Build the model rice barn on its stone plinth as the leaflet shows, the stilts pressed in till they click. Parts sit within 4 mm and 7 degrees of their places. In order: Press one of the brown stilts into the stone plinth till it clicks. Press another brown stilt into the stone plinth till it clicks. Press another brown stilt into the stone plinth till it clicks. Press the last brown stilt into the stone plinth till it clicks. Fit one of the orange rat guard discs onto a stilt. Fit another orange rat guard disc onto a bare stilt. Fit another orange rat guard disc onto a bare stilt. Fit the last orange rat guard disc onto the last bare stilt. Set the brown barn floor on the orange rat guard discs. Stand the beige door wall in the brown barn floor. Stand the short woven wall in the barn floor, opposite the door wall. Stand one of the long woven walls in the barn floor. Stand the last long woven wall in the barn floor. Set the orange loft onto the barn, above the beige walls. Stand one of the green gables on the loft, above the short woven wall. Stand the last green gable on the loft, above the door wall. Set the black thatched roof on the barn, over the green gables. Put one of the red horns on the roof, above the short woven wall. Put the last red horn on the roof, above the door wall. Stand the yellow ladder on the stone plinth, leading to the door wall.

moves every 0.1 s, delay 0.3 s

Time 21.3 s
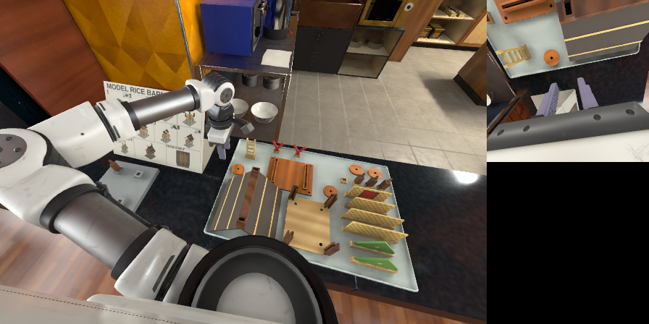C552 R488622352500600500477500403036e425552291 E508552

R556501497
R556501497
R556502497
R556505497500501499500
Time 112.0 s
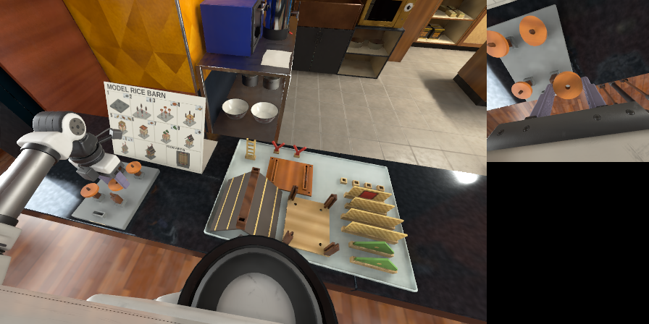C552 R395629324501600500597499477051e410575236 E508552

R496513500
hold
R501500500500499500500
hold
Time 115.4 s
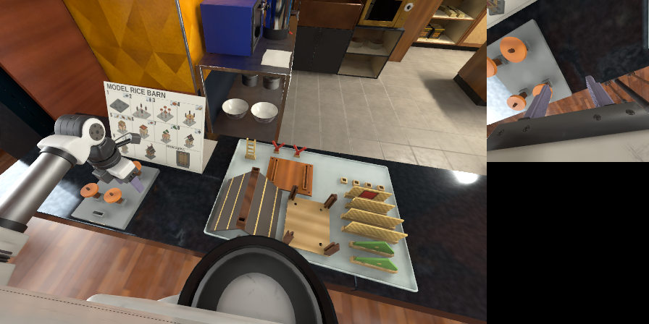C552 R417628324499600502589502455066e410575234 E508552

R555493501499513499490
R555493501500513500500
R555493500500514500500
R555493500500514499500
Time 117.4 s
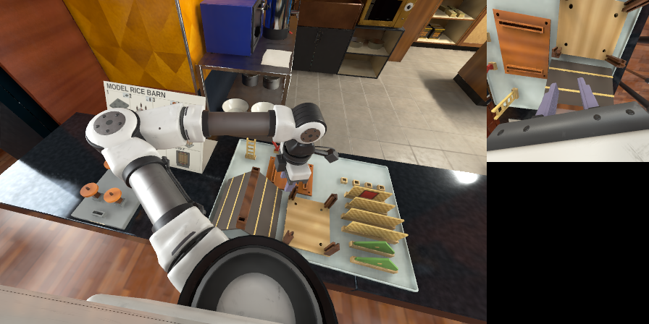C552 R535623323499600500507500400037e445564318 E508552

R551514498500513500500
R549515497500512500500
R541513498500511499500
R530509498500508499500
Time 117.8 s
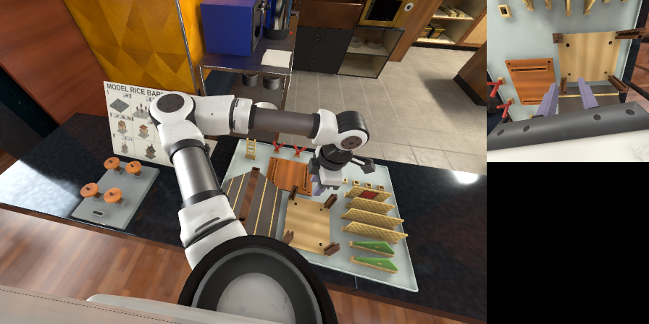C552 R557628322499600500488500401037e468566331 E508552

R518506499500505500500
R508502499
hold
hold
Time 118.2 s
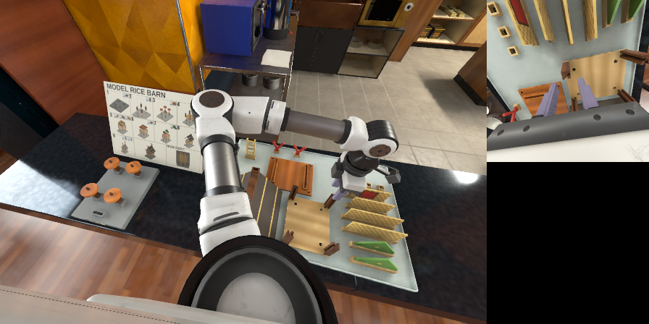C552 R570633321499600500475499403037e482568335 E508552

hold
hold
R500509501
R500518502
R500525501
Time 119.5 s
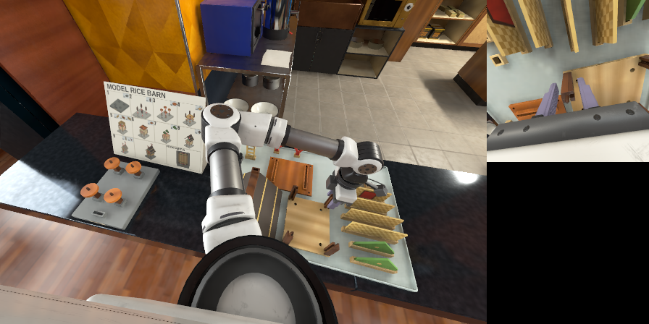C552 R571650321500600500475499403037e483578336 E508552

R499500500500500499463
hold
hold
hold
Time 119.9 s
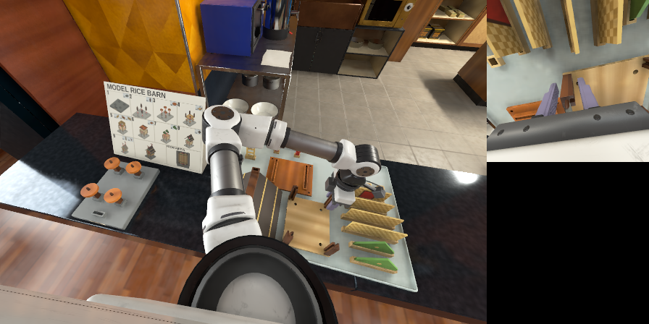C552 R571651321500600500475500403037e483579336 E508552

hold
hold
hold
hold
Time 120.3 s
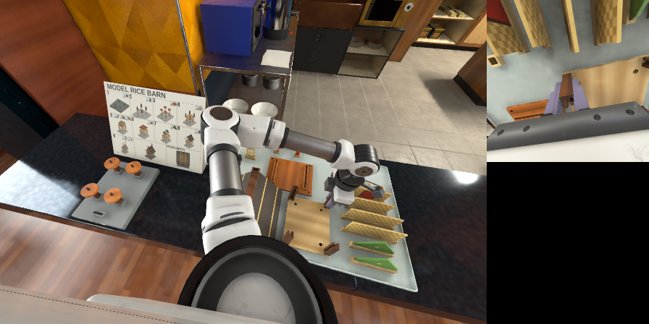C552 R571651321501600499475500403018e483579336 E508552

R501488500
R501476500
R500469500
R499466499500500501500
R500464500
R500464500
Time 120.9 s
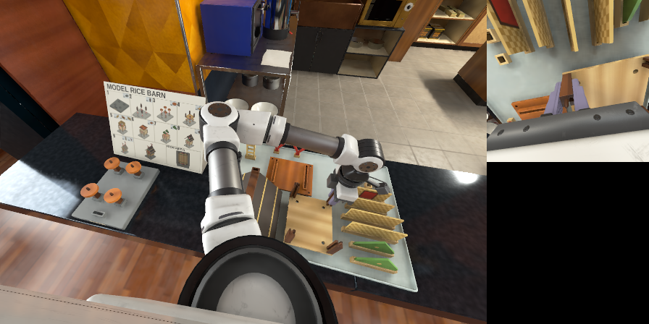C552 R571643321501600500475500403018e482575336 E508552

R500465500
R500465500
R499465500
R495466501
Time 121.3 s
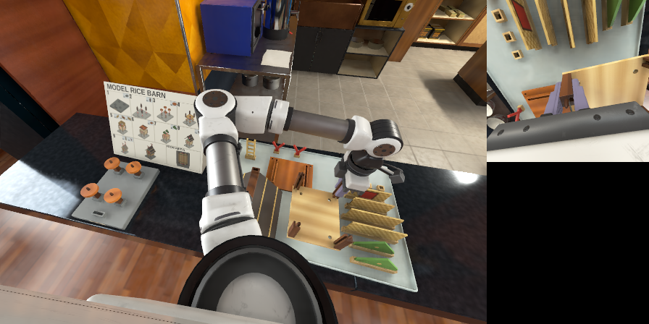C552 R571628321500600500475500403018e482566335 E508552

R485471503
R473478505e473495492
R459488508e459503488
R450495511
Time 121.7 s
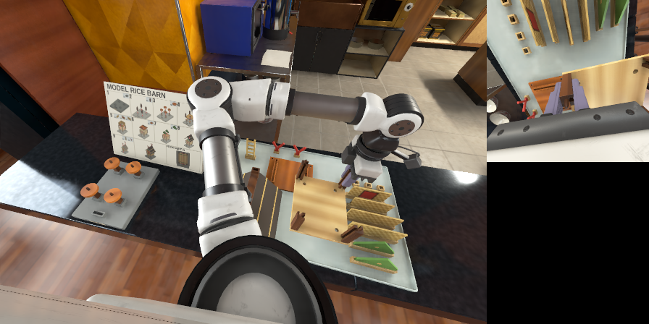C552 R568614322500600500475501403018e479559333 E508552

R445498512
R444498511499499501500
R444499511
R445499512
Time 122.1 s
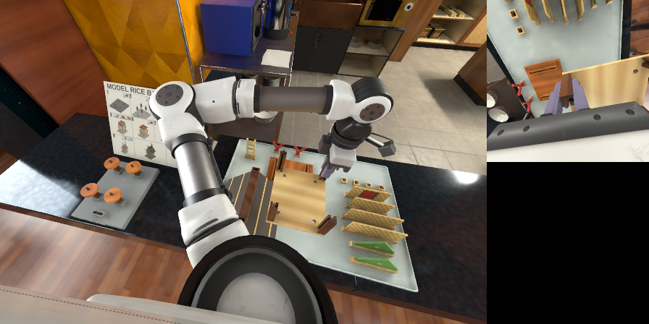C552 R548610326501600501475501403018e458561326 E508552

R445500512
R444500511
R444499512e461495456
R444499512500499501500e468491456
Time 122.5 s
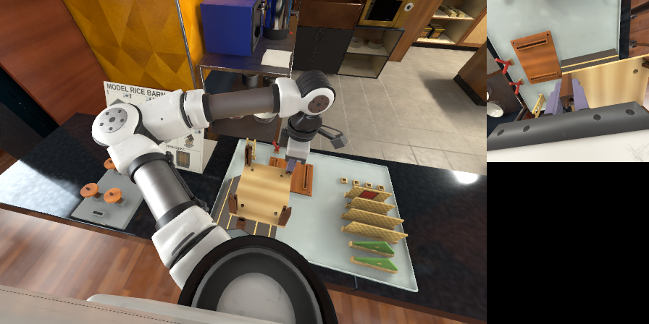C552 R524610331501600500475501403018e437565311 E508552

R444499511
R445500511499499501500
R444500512e480497461
R444500512e484487461
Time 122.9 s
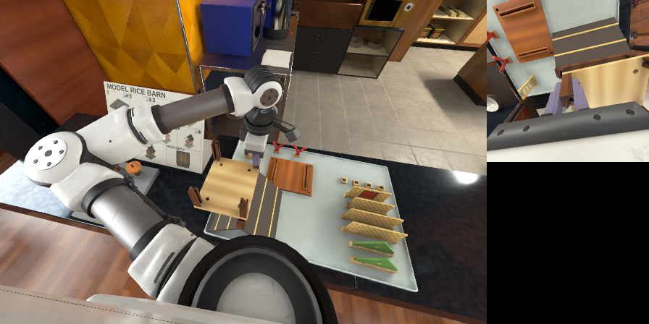C552 R501610336501600501476501403018e422565292 E508552

R444499511500499501500
R445500511
R445503512
R445504511
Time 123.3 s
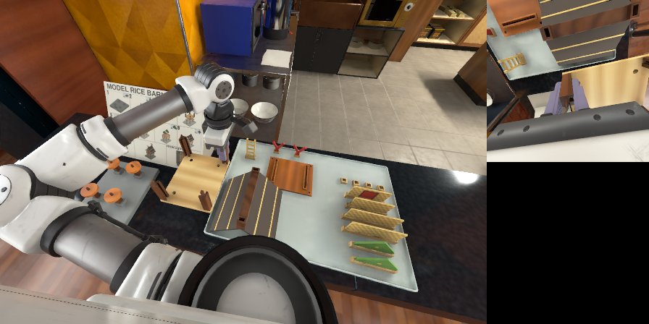C552 R477610340501600500477500403018e415564276 E508552

R444504511
R445504511500499501500
R445504512
R445504511
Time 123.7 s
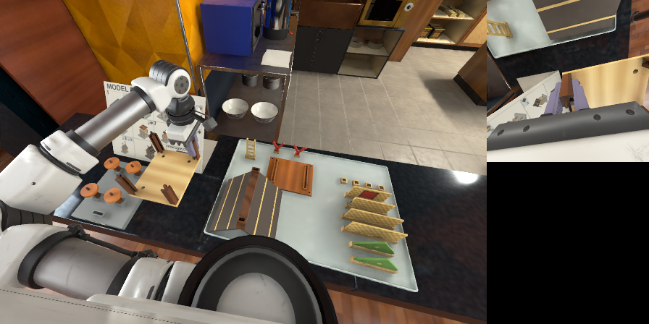C552 R453612345501600500477501403018e412567266 E508552

R445505511
R445505512
R445505512499499501500
R447506512
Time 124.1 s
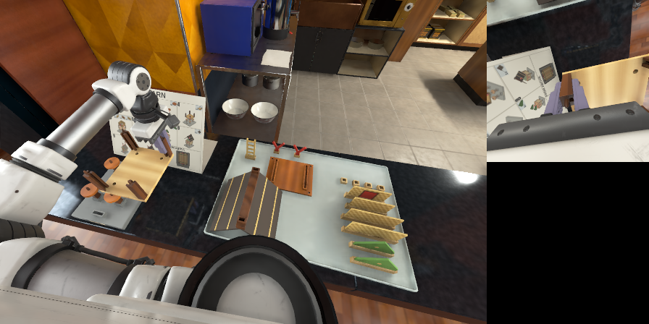C552 R429614350501600501477501403018e411569262 E508552

R454508510500499501500
R463512509
R476517506
R489518504
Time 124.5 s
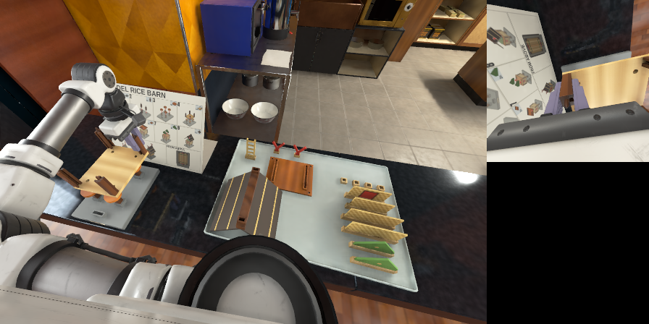C552 R407617354501600500478501402018e412570265 E508552

R497512502
R500504501
hold
hold
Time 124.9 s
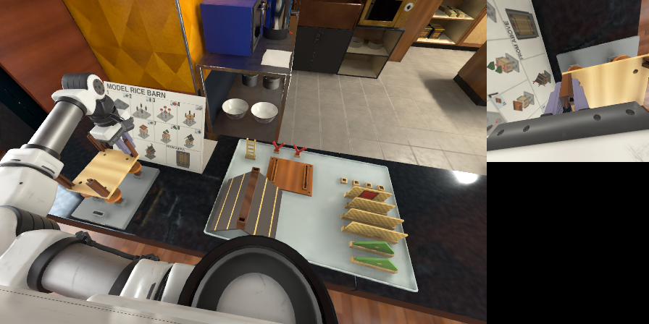C552 R400624356501600501478501402018e412573267 E508552

R501504500499500501500
R501508500499501501500
R501510500
R500508500
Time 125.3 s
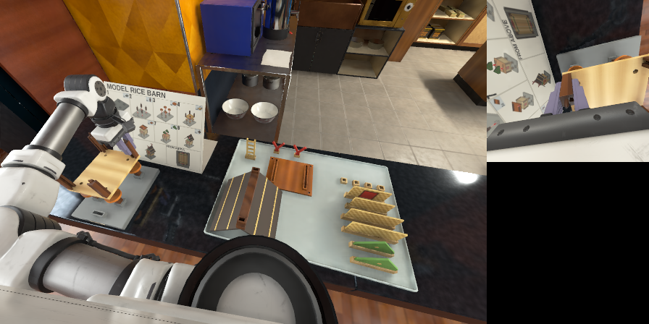C552 R400624356501600500478501402018e412573267 E508552

R499508500
R499508500499500501500
R500509500
R501508500
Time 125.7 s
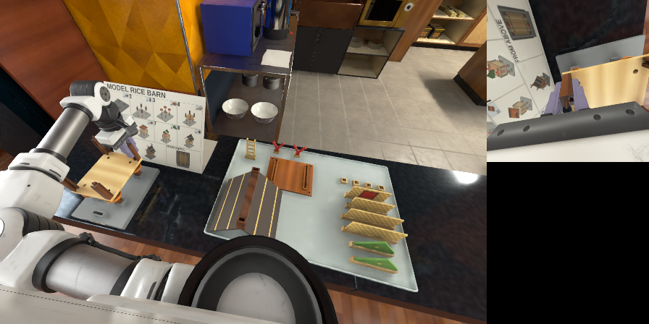C552 R400628356501600500478500403018e412575267 E508552

R500505500
hold
hold
R500501500500500500518
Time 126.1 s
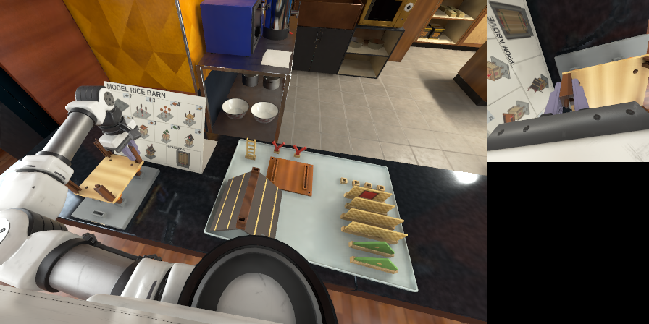C552 R400632356500600500478500403018e412576267 E508552

hold
hold
hold
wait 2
R500494500
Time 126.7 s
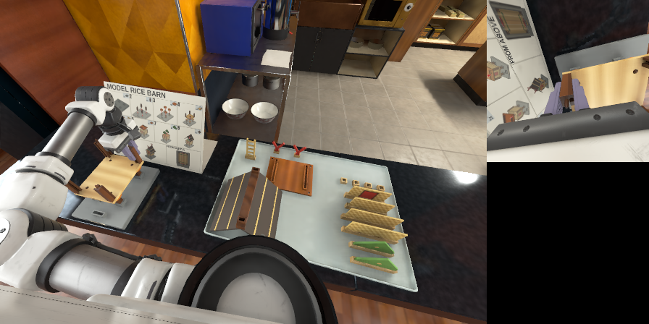C552 R400632356500600500478500403032e412577267 E508552

R500483500
R500473500
R500468500e501488500
R500466500
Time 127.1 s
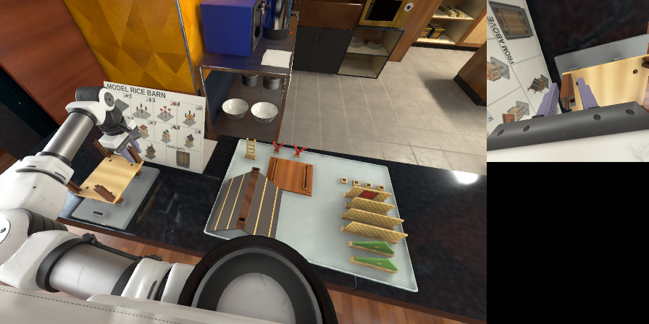C552 R400630356500600500478500403036e412575267 E508552

R501467500
R505472499
R511482498
R523491497
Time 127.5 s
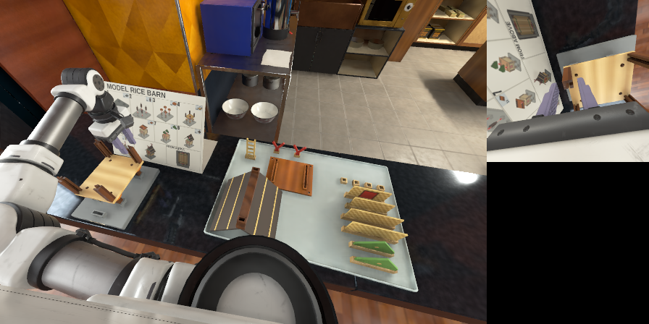C552 R400616356500600500478500403036e412568268 E508552

R536498496
R547502494
R553505493500500499500
R555506493500500499497
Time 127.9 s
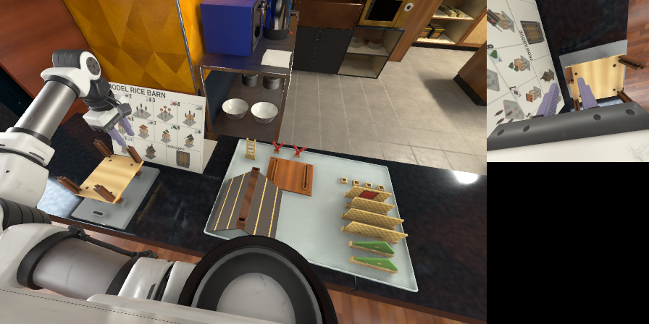C552 R408609355500600500478500403036e412566267 E508552

R555506493500500499497
R556506493500501499495
R556506493
R556505493500500500496
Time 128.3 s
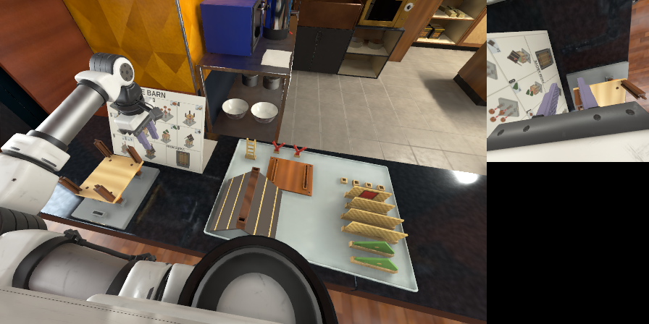C552 R430611352500600500478500403036e412567266 E508552

R555505493
R555506493500500499497
R556506492
R556506492e508503525
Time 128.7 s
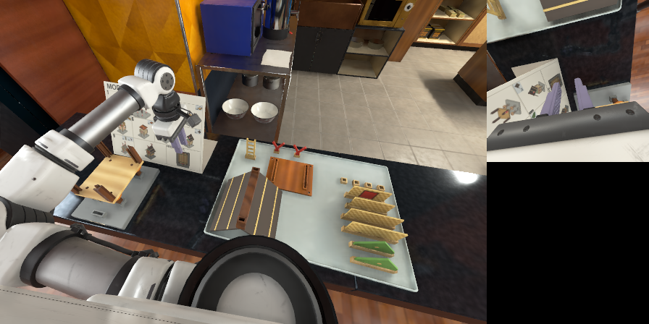C552 R454614349499600500477500403027e413566271 E508552

R556505493
R556505493
R555506493
R555506493
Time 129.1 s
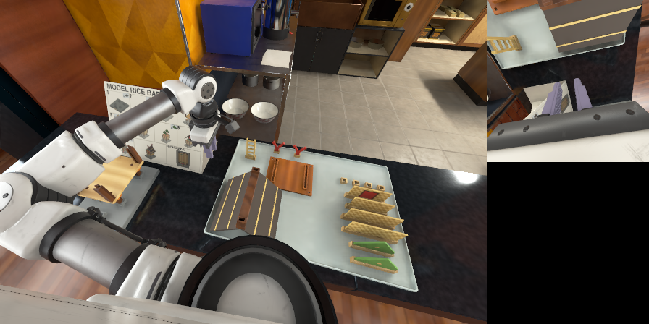C552 R478616346500600500477500403024e417567283 E508552

R555506493500501500500
R556505492
R556505493
R556506493
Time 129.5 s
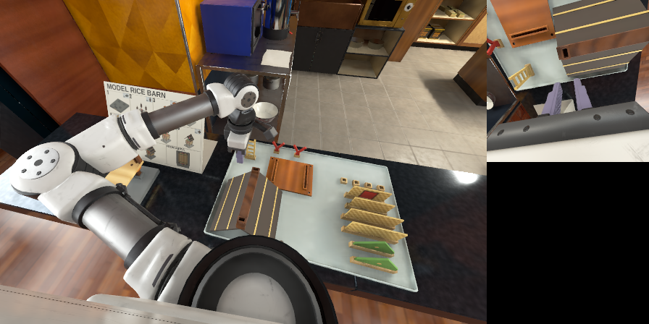C552 R501619343500600500477500403024e426565298 E508552

R556506493
R555506492
R555507492501501499500e544504532
R555509492
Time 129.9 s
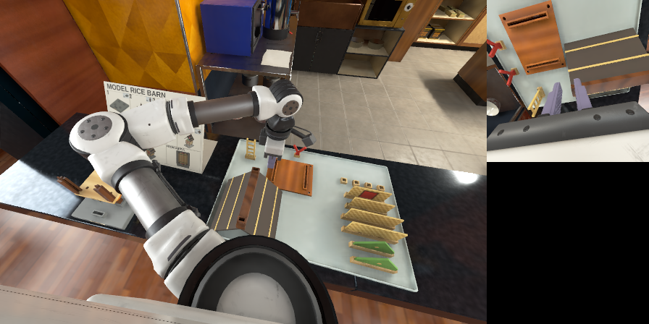C552 R525621340499600500476499403024e442564315 E508552

R555511492
R554512493
R554512493
R554513492
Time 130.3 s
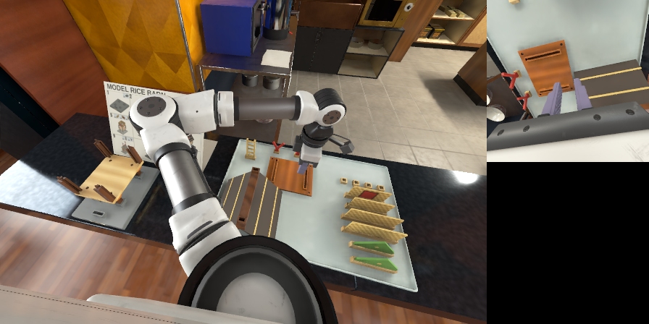C552 R549625337500600500476500403024e462565328 E508552

R554512492
R554513493
R554513493
R552513492
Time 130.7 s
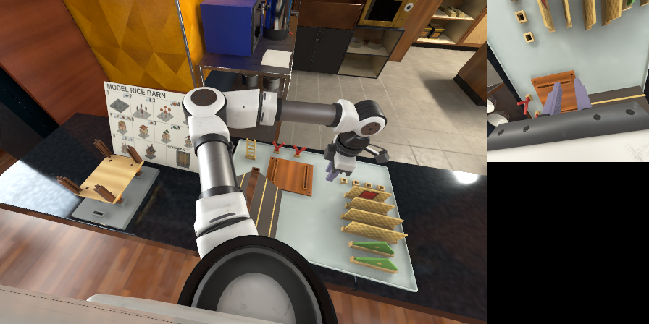C552 R572630334500600500476500403024e486567336 E508552

R550513493
R543511494
R532509496500501500500
R520505498
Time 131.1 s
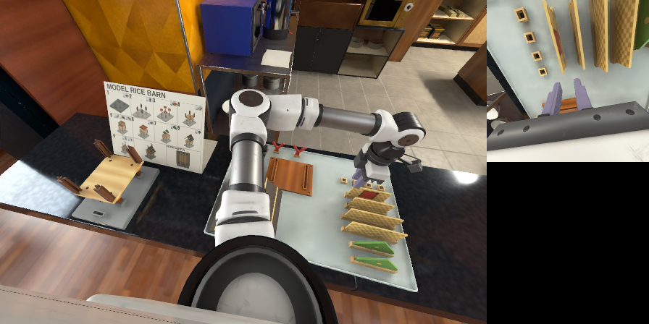C552 R595636331500600500476500403024e508571337 E508552

R508502499
hold
hold
hold
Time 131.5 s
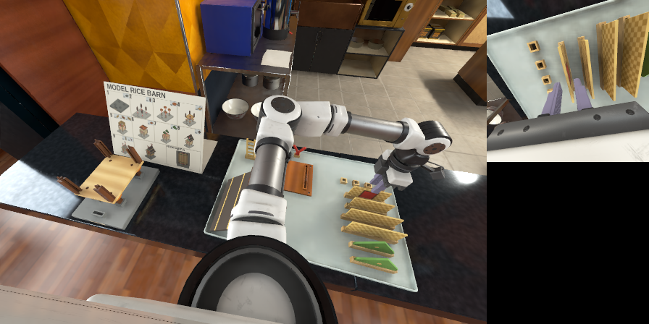C552 R607639329499600500475500403024e518572335 E508552

hold
R500508500
R501517500
R501522499
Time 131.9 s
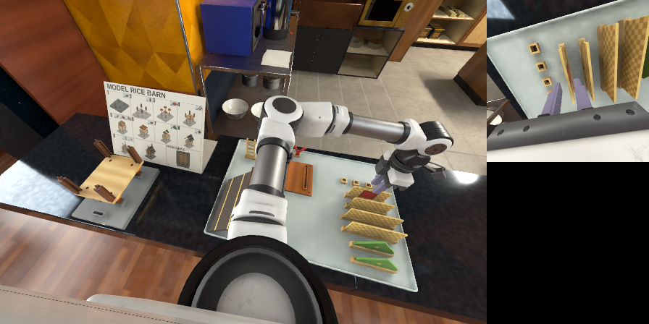C552 R607639329500600500475500403024e518572335 E508552

R500521499
R500517500
R499513501500500499500
R500507500
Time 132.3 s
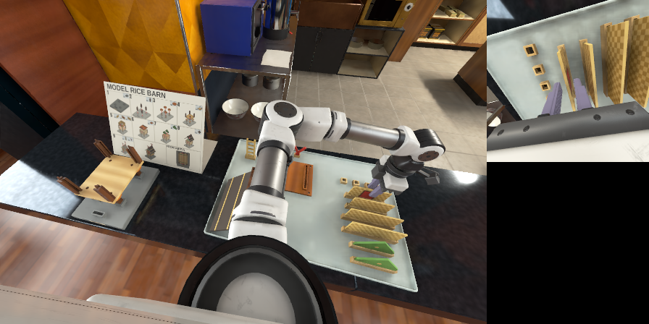C552 R607647329500600500475500403024e519576335 E508552

hold
hold
R500500500500500500476
hold
